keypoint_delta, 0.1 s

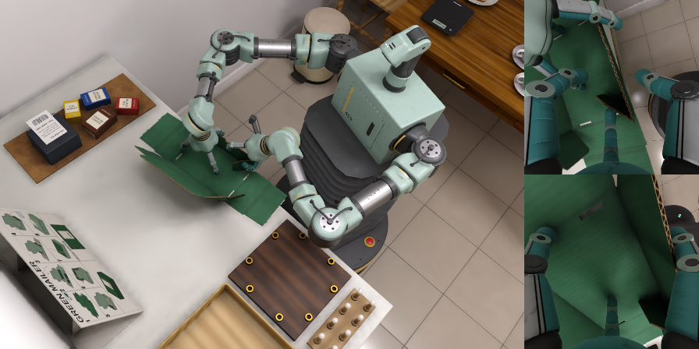R -20 1465 915, 12 98 17, 99 -11 -10, 142, tips 0 -82 147, 71 41 146, -70 42 147. L 94 1403 883, -46 82 34, 52 -6 85, 69, tips 0 43 147, 37 -21 146, -36 -23 146. Base. Camera 1489, 10 86 49, 99 -11 0

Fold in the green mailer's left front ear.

R501515499512496511494496513t500502501i500500500m511495504 L530489458486493500516511497t500500500i500500500m501501500 B500500500
